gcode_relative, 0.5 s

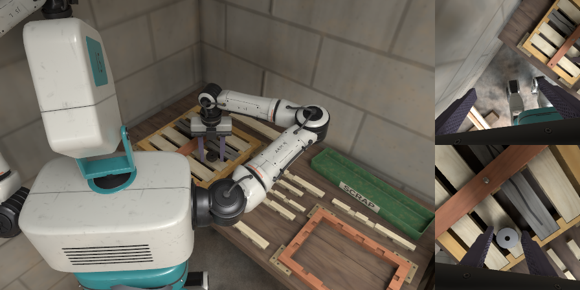R 398 -216 49, 0 0 -100, -3 -100 0, 56. L 414 149 365, 0 0 -100, 0 -100 0, 128. Base. Camera -392 -208 858, 72 -3 -69, -4 -100 -1

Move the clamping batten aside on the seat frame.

T1 G91 G1 X2.2 Y1.7 Z32.5 A0.0 B0.0 C-1.0 S56.3
